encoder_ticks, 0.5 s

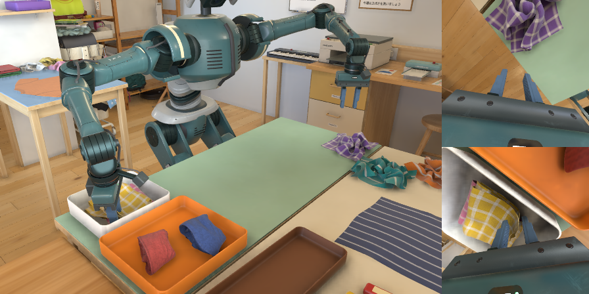R joints 52 87 -68 70 -81 88 -65, 316 -611 32, -18 17 -97, 70 -67 -24, 28. L joints 114 54 -123 100 103 -75 -11, 468 295 119, -1 0 -100, -77 -63 1, 35. Torso joints 293. Base. Camera 1028 -982 565, -62 66 -42, 73 69 -1
2643,3033,1276,2840,1131,3045,1309,28,3350,2658,648,3181,3217,1191,1927,35,293,0,0,2048

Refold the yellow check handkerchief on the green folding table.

2627,3092,1267,2938,1110,2932,1355,38,3350,2658,648,3181,3217,1191,1927,35,293,0,0,2048
